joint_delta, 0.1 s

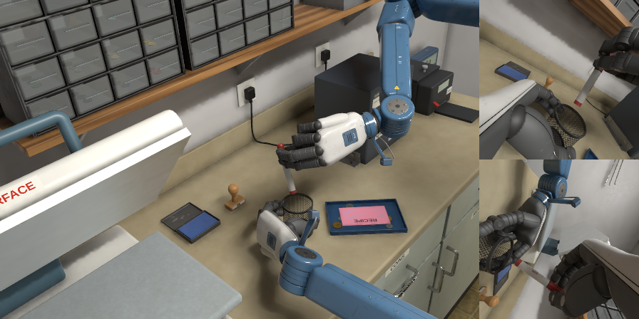R joints 91 59 -123 133 -25 -65 40, 713 -252 232, 86 -40 -30, 46 87 16, 14, tips 21 48 176, 34 84 177, 9 83 178, -15 61 79, -31 60 72. L joints 34 9 -45 73 92 -47 8, 697 -216 61, -47 -80 -37, -86 51 0, 74, tips 22 -18 176, 34 -112 178, 9 -114 178, -15 -61 80, -31 -59 72. Torso joints 494. Camera 756 730 861, 7 -84 -54, -100 -2 -9

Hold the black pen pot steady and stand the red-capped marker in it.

R500501500500501503502486t500510497i499496499m499494497r500500500l501499501 L500500500500500500500485t500487499i499507499m500507499r500500500l501500500
